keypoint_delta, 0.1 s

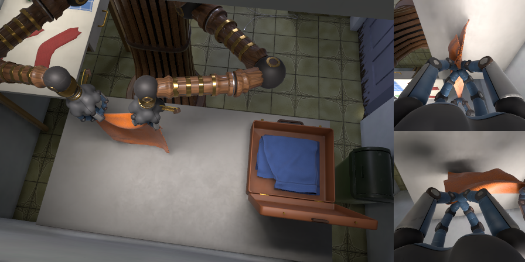R -421 1129 481, 17 99 -2, 60 -11 -79, 3, tips 0 -14 174, 9 -3 171, 1 8 172, -12 3 173. L -225 1130 456, -17 99 3, 60 12 -79, 10, tips 0 16 175, 13 -1 173, -3 -14 174, -7 0 171. Base. Camera 1477, -2 94 34, 100 2 0

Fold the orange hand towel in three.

R500500500503499497497500504t500514491i483503488m499482487r522496485 L500500500494499507506501492t500484490i477501485m503523484r516500489 B500500500
